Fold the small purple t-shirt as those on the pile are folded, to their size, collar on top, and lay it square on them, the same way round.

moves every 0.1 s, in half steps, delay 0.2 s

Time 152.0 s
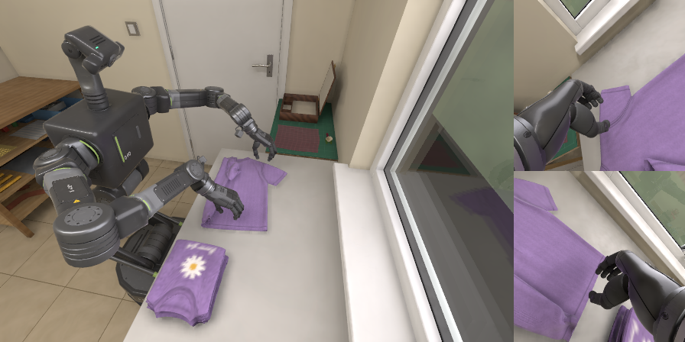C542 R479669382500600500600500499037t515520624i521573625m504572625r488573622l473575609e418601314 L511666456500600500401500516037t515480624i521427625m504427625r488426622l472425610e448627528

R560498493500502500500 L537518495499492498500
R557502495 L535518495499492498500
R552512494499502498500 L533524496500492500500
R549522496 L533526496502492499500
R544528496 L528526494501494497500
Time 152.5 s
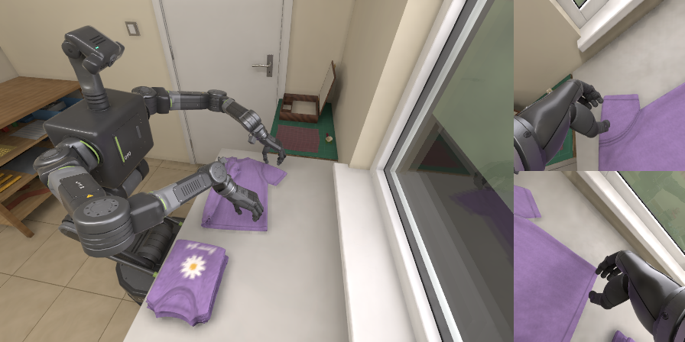C542 R494670381500600500600500498037t515520624i521573625m504572625r488573622l473575609e423602318 L521671455500600500400500509037t515480624i521427625m504427625r488426622l472425610e451628523

R536528497501502497500e521514523 L523522497499494498500
R524524496 L514518498
R516514497 L508512499
R508506499500500500500 L504504498
hold
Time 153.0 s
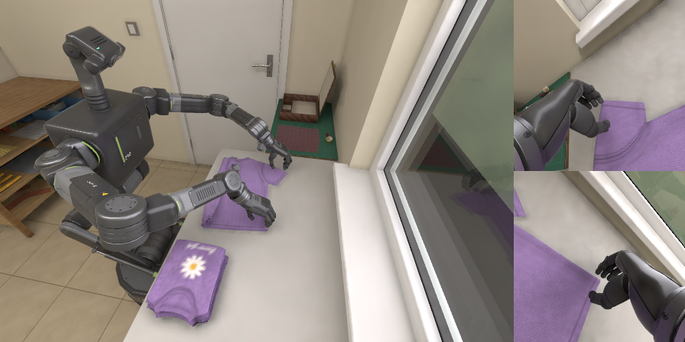C542 R504678380501600500600499497037t515520624i521573625m504572625r488573622l473575609e428606324 L528678454500600500400500504037t515480624i521427625m504427625r488426622l472425610e453631517

L498498501500498500500
L498498501
hold
R496500500 L497500499
R494508501 L497508499
R490516502 L497516497
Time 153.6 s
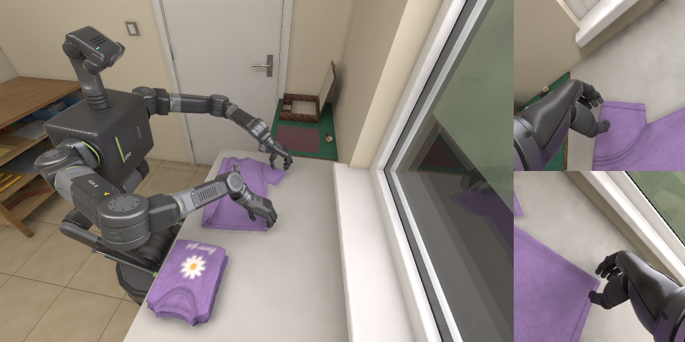C542 R505678380500600500600500497037t515520624i521573625m504572625r488573622l473575609e429606324 L528678454500600500400500503037t515480624i521427625m504427625r488426622l472425610e453632517

R488522503 L497518497
R487520501 L497518497
R491514500 L497514499
R496506500 L497506499
R498504501 L497502499
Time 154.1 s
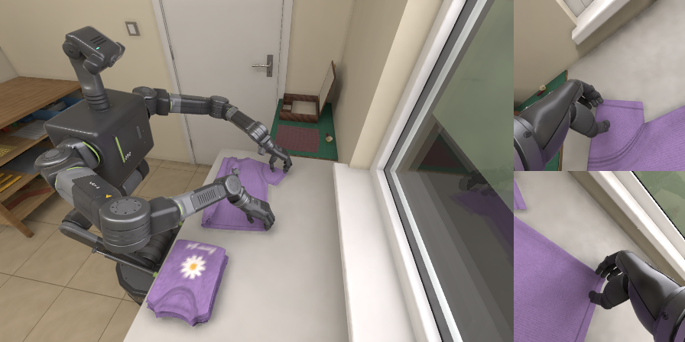C542 R503683380500600500600500497037t515520624i521573625m504572625r488573622l473575609e428609324 L528683453500600500400500503037t515480624i521427625m504427625r488426622l472425610e453634516

R498504501 L497502499
R498504501 L498504501
R498502501 L498504501
R498502501 L497504499
R500504500 L497502499
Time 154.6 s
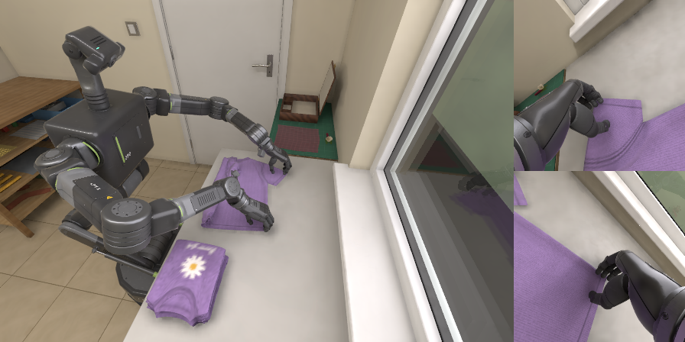C542 R502685381500600500600500497037t515520624i521573625m504572625r488573622l473575609e429610324 L528685453500600500400500503037t515480624i521427625m504427625r488426622l472425610e453635516

R499504498t500501500r500498500l500498500 L497502499
R497502499t500509499i500496500m500498500r500495500l500495500 L498504501
R497504499t501517497i500492499m500496500 L498506501
Rt501519496i500491498m500495499r500496500l500496500
Rt501510498i500494499r500496500l500496500
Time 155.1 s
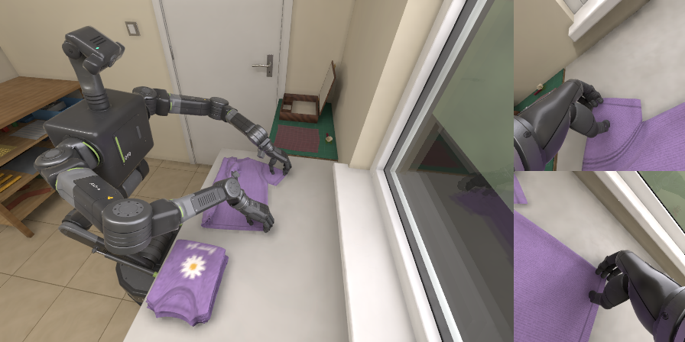C542 R503686381501600500600499497031t515524624i521571625m504571625r488570622l473572609e429610324 L528686453500600500400500503037t515480624i521427625m504427625r488426622l472425610e452635516

Rt500501500m500497500r500495500l500495500
Rt499495502i500500501m500499501 Lm500499501
Rt499494502i500501501r500497500l500497500
Rt499495502m500500501r500498500l500497500
Rt500506499i500496500m500497500r500498500 Lt500495500i500505500m500505500r500505500l500504500
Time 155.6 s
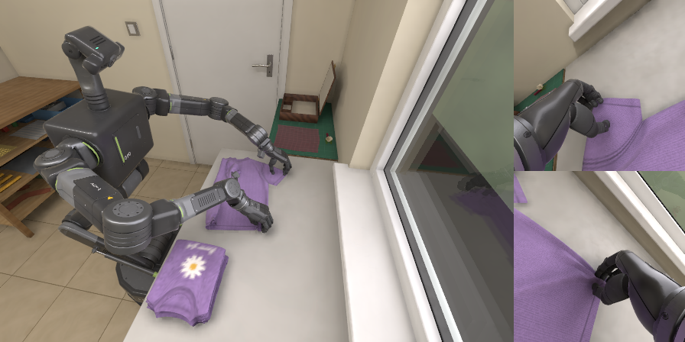C542 R503686381501600500600499497015t516535622i521564624m504566624r488564622l473566609e429611324 L528686453500600500400501503037t515480624i521427625m504427625r488426622l472425610e452635516

R497504499t502522491i499487496m500492498l500498500
Rt505536481i499479492m500488496r500498500l500498500 L497504499t500495500i500505500m500505500r500505500
Rt504531482i499481492m500489496r500497500l500497500 Lt500496500i500505500m500505500r500505500l500505500
Rt504526485r500497500 Lt500496500i500505500m500505500r500505500
R497502499i500482493m501492498r500497500l500497500 Lt500496500i500505500m500505500r500505500l500505500
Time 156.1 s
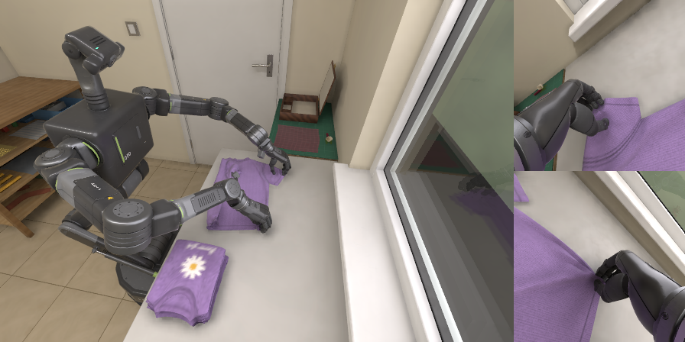C542 R503686381501600500600499497000t516546619i520558623m504558622r488560622l472562609e429611324 L528686453500600500400500503027t515475624i521433625m504433625r488432622l472429610e453635516

R497504499498502501500t505526484i501480492r500497500l500497500 Lt500495500i500505500m500505500r500505500l500506499
Rt505527484i500479492m501491497r500497500l500497500 Lt500495500i500505500m500505500r500505500l500506499
Rm500491496r500497500l500497500 L498506501t500495500i500505500m500505500r500505500l500506500
Rt503526484m500490496r500497500l500497500 Lt500495500i500505500m500505500r500505500l500505500
Lt500495500i500505500m500505500r500505500l500505500
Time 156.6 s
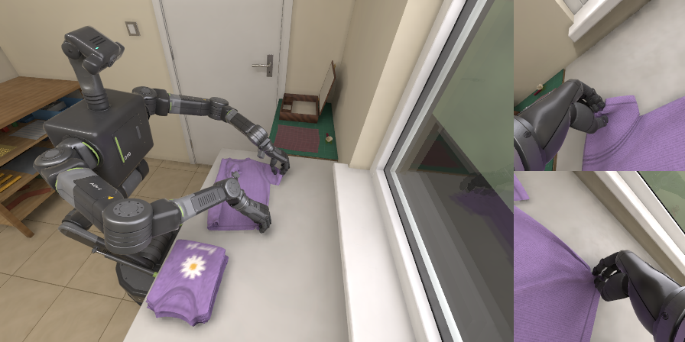C542 R503686380501600500600499496000t517549619i528555623m505556623r488555622l472557609e429611325 L528686453500600500400500503013t515469625i521440625m504441625r488440622l472438609e453635516

Rt503527484m500489496r500498500l500498500 Lt501494500i500505500m500505500r500505500l500505500
Rt503527483i491482492r500498500 Lt501494500i500505500m500505500r500505500l500505500
R496504502l500498500 L496504502t500494500i500505500m500505500r500505500l501505500
Rt503528482i491481491m501489495 Lt500493499i500506499m500505500r500506500l501505500
Rr500499500 Lt500491499i500506498m500505499r500505500l500505500
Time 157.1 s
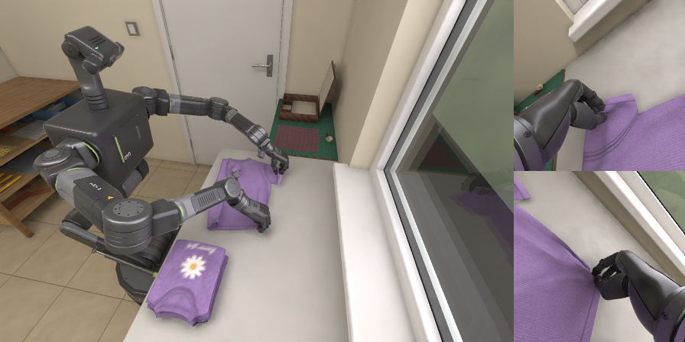C542 R503686380501600500600499496000t518549619i529554624m503555624r488552622l472554609e429611325 L528685453500600500400500503001t515464625i521447626m504448626r488448622l472446609e453635516

R497504499i492480491m502489495 Lt501488497i500506498m500503499
Ri495478490r500499500l500499500 Lt503470488i498515494m501507496l500502500
Rt506528482i497477489r500499500 L498506501502500499500t506456475i497524488m501512493
Ri497476489m501487494r500499500 Lt507452470i497528486m501513492
R497504499
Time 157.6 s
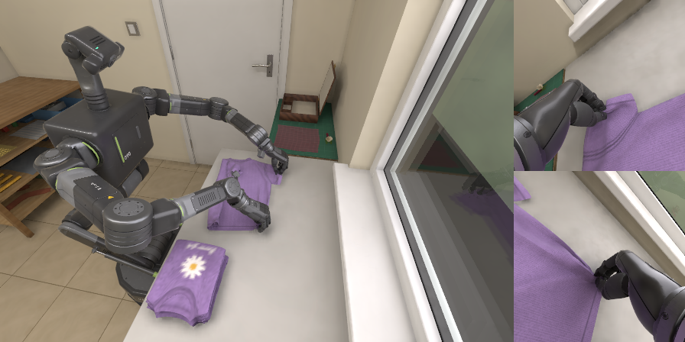C542 R503686381501600500600499496000t515550619i522556625m504555625r488551622l472553609e429611325 L528685453501600500400501503000t514461626i519448626m505450626r487453622l472451609e453635516

Rt506529481r500499500l500499500
Ri497475488r500499500
Rm503487494
Rr500499500l501499500 Lm501514493
R497504499t507531480
hold
Rm503487493 L497506503m501514492
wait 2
R497504499
Lt508455472
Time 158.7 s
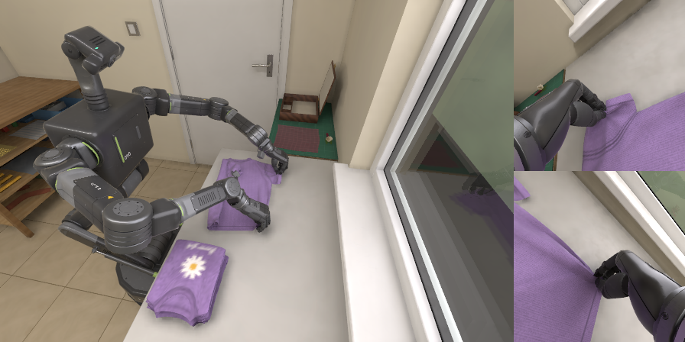C542 R503685381501600500600499496000t515550620i522556626m502555626r488549622l473551609e429610325 L528686453501600500400501503000t514458624i522449626m505449626r488453622l472451609e453635516

hold
L498504501
hold
hold
hold
hold
hold
hold
hold
hold
hold
hold
hold
hold
Lt508455472
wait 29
R497498499 L496498502
R497494499501498502500 L496490502501502502500
R497486499 L496476502
R496478500 L495462502498502501500
R494472501 L491454504
R494470501 L489452505500504500500
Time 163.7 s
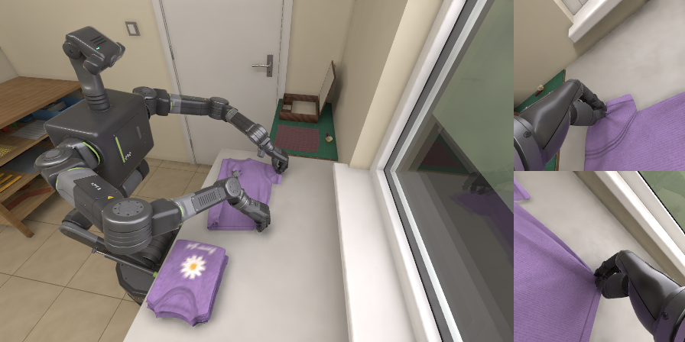C542 R503684380500600500600500497000t515550620i522556626m503555626r488549622l473551609e428609324 L527683453500600500400500504000t513457624i522450626m505449626r488453622l472451609e453634517

R492470501 L486452504
R492472501 L485452505500504500500
R490474502 L482454504500504500500
R489474505 L481454506500504500500
R487472506 L477454508500504500500e498476514
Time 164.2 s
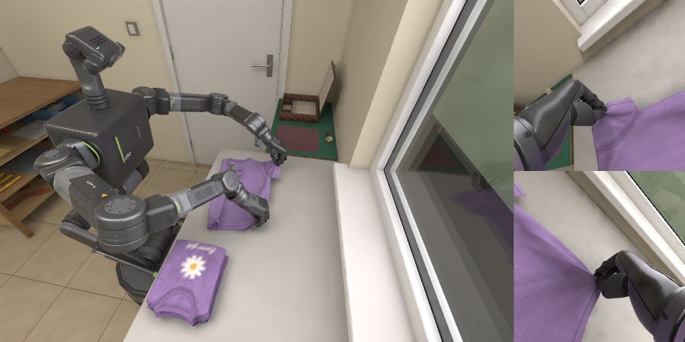C542 R501677381500600500600500497000t515550620i522556626m503555626r488549622l473551609e427605323 L524670454500600500400500507000t513457624i522450626m505448626r488453622l472451609e452629520

R485474506 L475454507500504500500e496476517
R484474507501500502500 L472456506500504500500e495480518
R484476507 L470460507500504500500
R484476507 L473460508501504502500
R483482505 L475466507501504502500
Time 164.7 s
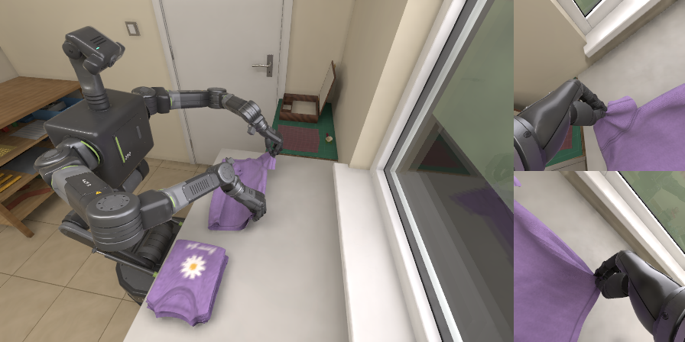C542 R498670383499600500600501497000t515550620i522556626m503555626r488549622l473551609e426601322 L518659456500600500401500511000t513457624i522450626m505448626r488453622l472451609e450624525

R487486506 L479474507500504500500
R491490504 L485482505
L490490502
hold
R497498499
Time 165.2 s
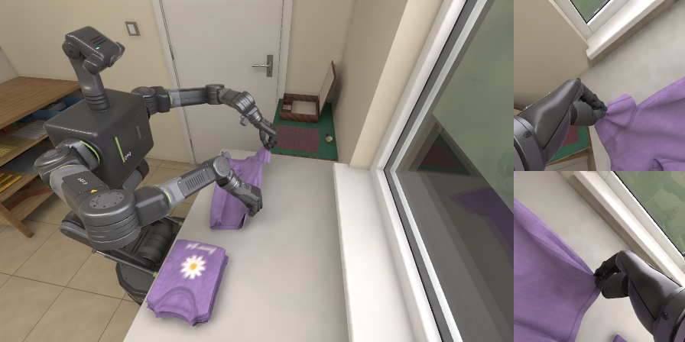C542 R495666384499600500600501497000t515550620i522556626m503555626r488549622l473551609e425600321 L513652458500600500401500514000t513457624i522450626m505448626r488453622l472451609e449621528

hold
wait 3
R496490500 L496492500500502500500
R492482501499498498500 L492482501
R488472503 L487472506499504498500
R486464504500498500500 L482466508
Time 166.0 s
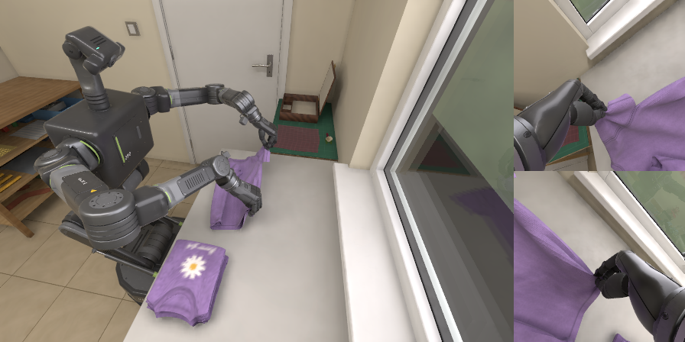C542 R494665384499600500600501497000t515550620i522556626m503555626r488549622l473551609e425599321 L512651458499600500401500514000t513457624i522450626m505448626r488453622l472451609e449621528

R484456507500498500500 L480460509501504497500
R482452508499496498500 L478454510501506497500
R480450509 L478452510499506498500
R479450507501496497500e488470497 L479454512499506498500
R480450509501496497500 L479454512499506498500
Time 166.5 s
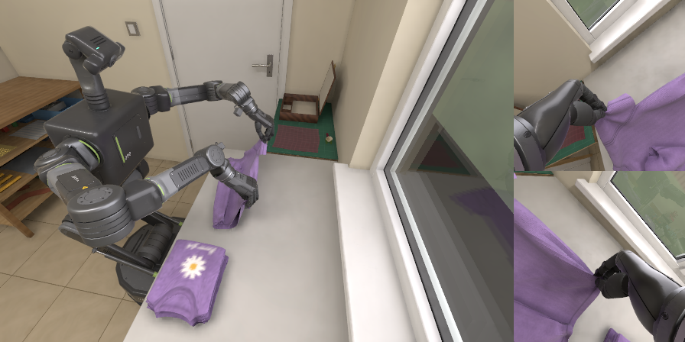C542 R491655386500600500600500500000t515550620i523556626m502555626r488549622l473551609e422593320 L508641460502600500402502519000t513457624i522450626m505448626r488453622l472451609e447617532

R480450509499496498500 L479454512501504497500
R480450509499496498500 L479458512501504497500
R480450509501496497500 L480456513498504496500
R480450509501496497500 L480456513498504496500
R478450510500496496500 L479456512498506496500
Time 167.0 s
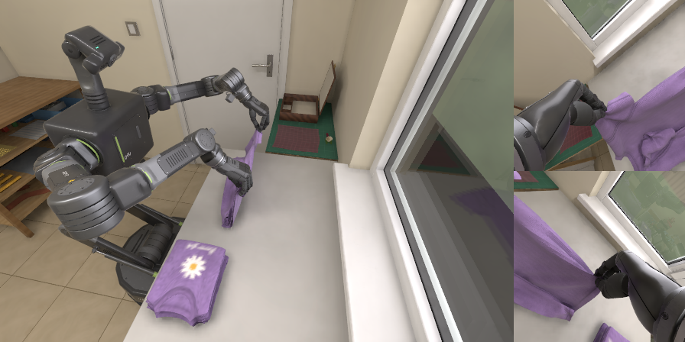C542 R486642388503600500600497503000t515550620i523556626m502555626r488549622l473551609e419586319 L503630463504600499403504523000t513457624i522450626m505448626r488453622l472451609e444613535

R479450512500496496500 L479458512e489480514
R479450512500496496500 L480460513500504496500
R479450512500496496500 L482460514500504496500
R479452512499496494500 L482460514498504496500
R479452512501496493500 L482460514498504495500
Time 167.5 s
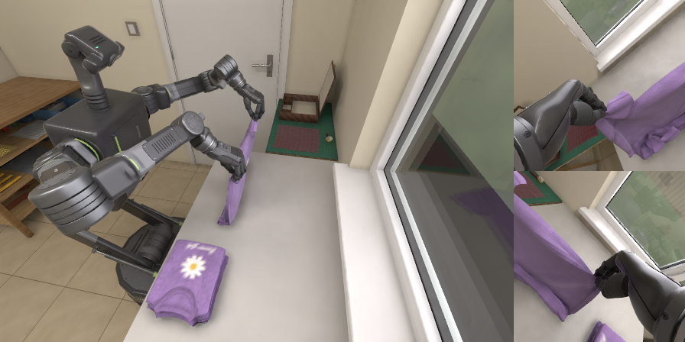C542 R481629391507600500600493507000t515550620i523556626m502555626r488549622l473551609e416580318 L498619467508600498404508527000t513457624i522450626m505448626r488453622l472451609e441609539

R479450512501496493500 L480462515
R477450512501496493500 L480460515500502496500
R480452513501496493500 L482460514499504494500
R480452513501496493500e486476504 L484462514498504495500
R480450513501496493500e485474505 L485460515498502495500
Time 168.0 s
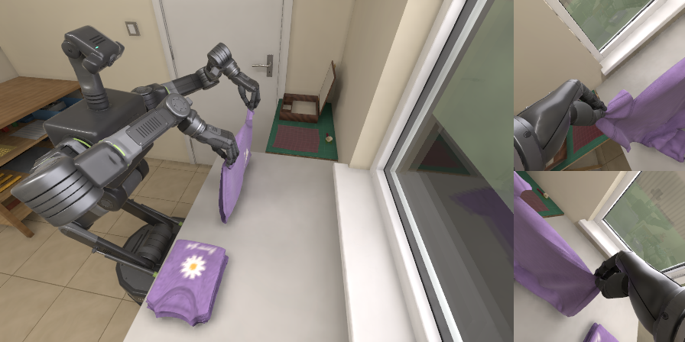C542 R476616395513599501599487510000t515550620i523556626m503555626r488549622l473551609e413575319 L494609471512599497405512529000t513457624i522450626m505448626r488453622l472451609e438606542

R480450513501496493500 L485460515498502496500
R480450513501496493500 L485458515498502496500
R481452513501496493500 L486460513500502496500
R481452513501498493500 L487460515499502494500
R482452514501498493500 L487460515498502495500
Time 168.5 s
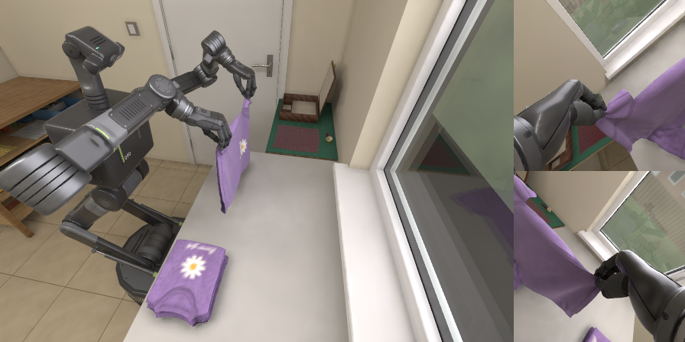C542 R471603399520598503597480514000t515550620i523556626m503555626r488549622l473551609e410569320 L490599475516599494406517531000t513457624i522450626m505448626r488453622l472451609e436603543

R482450514501496493500 L488460516498502496500
R482450514501496493500 L488458516498502496500e492486506
R482452514500498491500 L489460514500502496500e490482507
R484454514500498491500 L490464513500502496500e492486506
R485460511501498493500 L490468511498502496500e496492502
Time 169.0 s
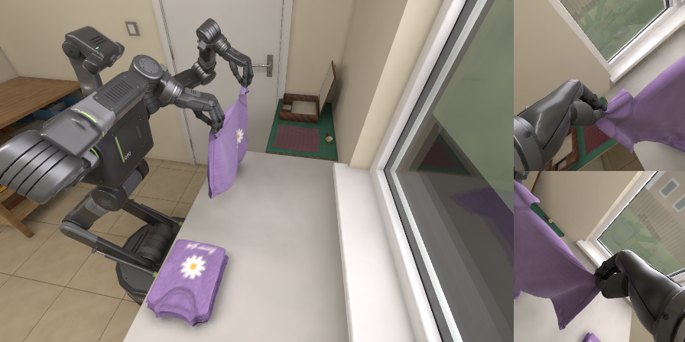C542 R467591403526596504595474516000t515550620i523556626m503555626r488549622l473551609e407564322 L488589480520598493408521532000t513457624i522450626m505448626r488453622l472451609e434599545

R488470507502498495500 L493474510498502496500
R493480505 L495482504
R496488502 L496490502
hold
R497498497
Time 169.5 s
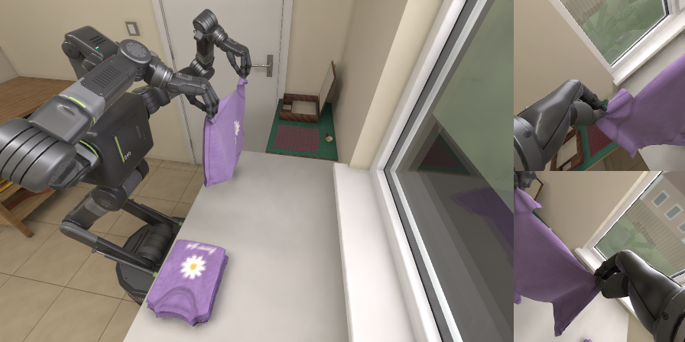C542 R465583406530595505594469517000t514550620i523556626m503555626r488549622l473551609e406561324 L486583483522597492409524534000t513457624i522450626m505448626r488453622l472451609e433598545

hold
hold
hold
R497498497 L497496497
R496498495 L496496495
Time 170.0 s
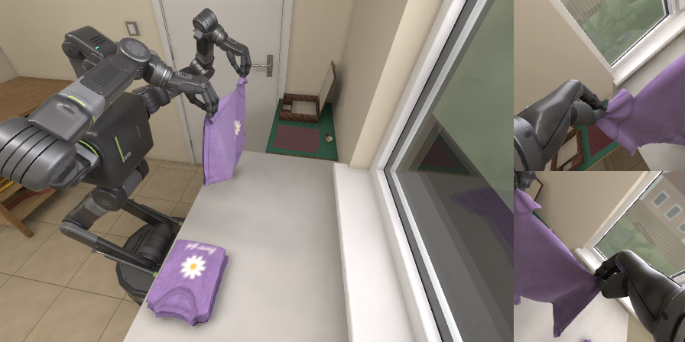C542 R465583406531595505594469517000t514550620i523556626m503555626r488549622l473551609e406561324 L486583483522597492409524534000t513457624i522450626m505448626r488453622l472451609e433598545

hold
hold
hold
hold
hold
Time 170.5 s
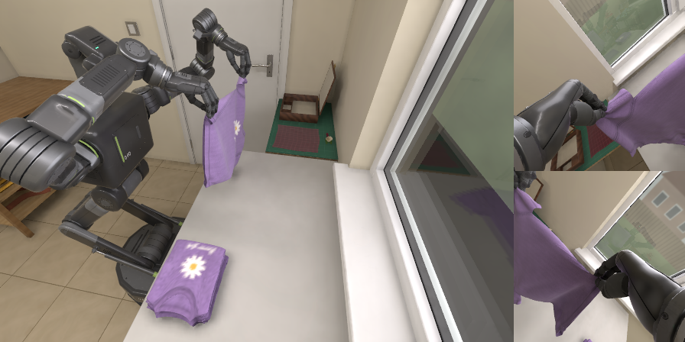C542 R465583406531595505594469517000t514550620i523556626m503555626r488549622l473551609e406561324 L486582482522597492409524534000t513457624i522450626m505448626r488453622l472451609e433598545

R502502495 L502502495
R505510491 L507506490
R508520488501502502500 L513512485
R512526484500502504500 L519516483500498500500
R515532480500502504500 L522520480
R519534479500502504500e501514488 L525524478
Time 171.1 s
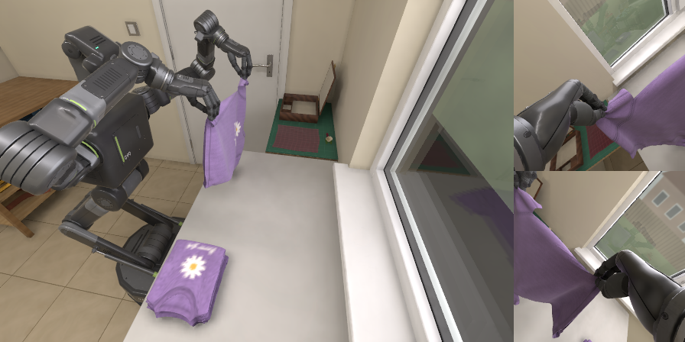C542 R466586404530595505594470516000t514550620i523556626m503555626r488549622l473551609e407564322 L489585480522597492409524534000t513457624i522450626m505448626r488453622l472451609e435599544

R519534479500502504500 L524524476500498500500
R519534479499504503500 L525524478
R519538479499504503500 L525522478
R520536480500502504500 L523522479502498499500
R520534480500502504500 L523522477503498501500
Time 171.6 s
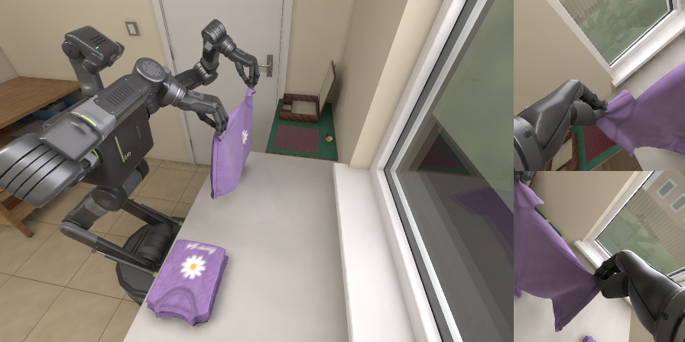C542 R472596399526597504595474514000t515550620i523556626m503555626r488549622l473551609e408568320 L496592475522597492408523532000t513457624i522450626m505448626r488453622l472451609e439601541

R521534478499504503500 L523524477
R521534478499504503500 L522524480500498500500
R522534480 L522524481
R522534481501502502500 L522522480500498500500
R522534481502504504500 L520522480501498502500
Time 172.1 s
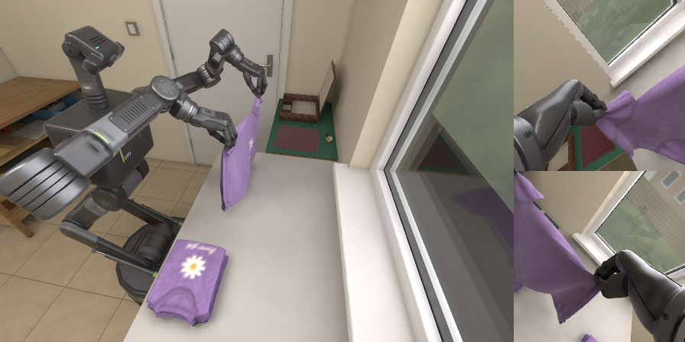C542 R478606394522597502597478511000t515550620i523556626m503555626r488549622l473551609e411574317 L503599470521598493407522530000t513457624i522450626m505448626r488453622l472451609e443604537

R524534481500504504500 L520520480
R524534481499504503500 L520522480500498500500
R524532481499504503500 L518522481501498502500
R525532478501504502500 L518522481501498502500
R523532479501504502500 L518520481500498500500
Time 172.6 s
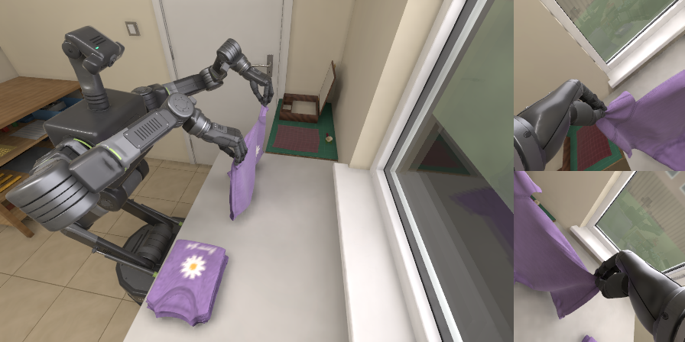C542 R485616389519598502598481509000t515550620i523556626m502555626r488549622l473551609e413579317 L509605465519598494406520529000t513457624i522450625m505448626r488453622l472451609e446606533

R524532481499504503500e509514500 L518522481500496500500
R527530482499504503500e510512502 L515522480501498502500
R527532482501504502500e510514502 L516522482501498502500
R527532482501504502500 L517520484501498502500
R527532482501504502500 L517520484501496502500
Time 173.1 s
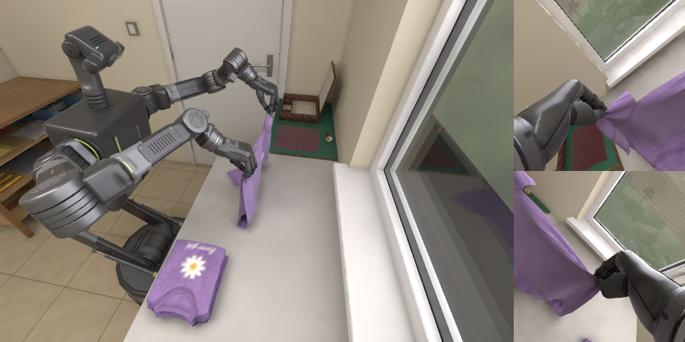C542 R492624384516599501598484505000t515550620i523556626m503555626r488549622l473551609e415583316 L514611460518598495406519527000t513457624i522450625m505448626r488453622l472451609e449607529

R527532482500504500500 L519522483e509502485
R528532483500504500500 L519522483500498500500
R527530486500504500500 L518520486500498500500
R527532486 L518522486501498502500
R527532486500504500500 L518522486500496500500
